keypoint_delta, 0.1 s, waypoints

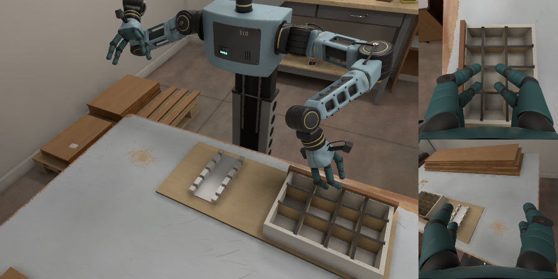R -301 472 979, -3 56 -83, -97 17 15, 112, tips 19 -66 131, 19 66 131, -19 66 131, -19 -66 131. L 319 687 577, 47 85 -24, -50 3 -87, 22, tips 19 19 131, 19 -19 131, -19 -19 131, -19 19 131. Base. Camera 871, -3 66 75, 100 5 0

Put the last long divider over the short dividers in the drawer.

R499500500 L501499502499501496503500503t500500500i500500500m500500500r500501499 B500499500
